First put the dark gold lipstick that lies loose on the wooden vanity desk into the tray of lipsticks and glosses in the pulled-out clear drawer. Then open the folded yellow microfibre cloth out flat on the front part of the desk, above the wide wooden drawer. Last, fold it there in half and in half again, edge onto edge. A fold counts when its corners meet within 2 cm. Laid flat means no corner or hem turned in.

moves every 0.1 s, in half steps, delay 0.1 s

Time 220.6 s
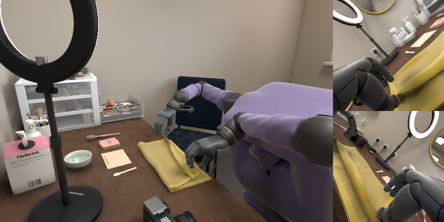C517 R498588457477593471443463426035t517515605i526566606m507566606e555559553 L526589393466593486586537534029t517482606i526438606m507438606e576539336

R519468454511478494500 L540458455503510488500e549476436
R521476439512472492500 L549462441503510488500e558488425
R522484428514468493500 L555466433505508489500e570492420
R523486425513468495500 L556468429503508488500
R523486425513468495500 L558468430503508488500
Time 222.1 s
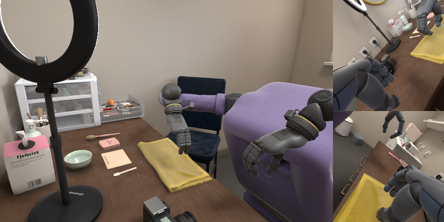C517 R515582407500600496523496403035t517515605i526566606m507566606e507564501 L559569354488599497598512517029t517482606i526438606m507438606e627538296

R520504452506472501500e488498431 L524490476502504496500
R516502465504480500500e493494448 L518492484502504496500
R510500478502488501500 L511494490
R504498491
R503498499500498500500 L502496501
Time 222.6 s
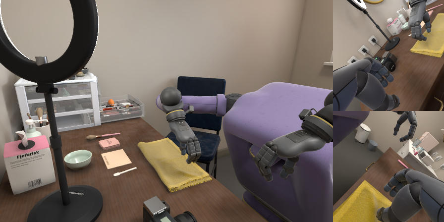C517 R519584397500600500542500409035t517515605i526566606m507566606e504564486 L564567349491600499599509514029t517482606i526438606m507438606e636541293

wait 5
R501498503
hold
R501498503
hold
hold
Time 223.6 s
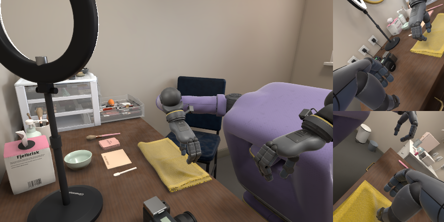C517 R519584397500600500542500409035t517515605i526566606m507566606e504564486 L564567349491600499599509514029t517482606i526438606m507438606e636541293

R501504498
R501514494
R501530487
R502540486499498502500
R502542486
R503538488
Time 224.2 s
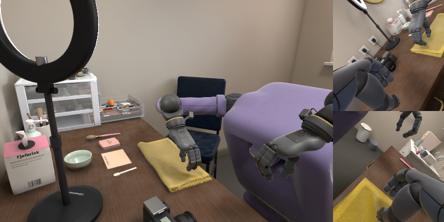C517 R519590395500600500543500410035t517515605i526566606m507566606e504567484 L564567349491600499599509514029t517482606i526438606m507438606e636541293

R501532494
R501522498
R502512501
R502506501
R502502501
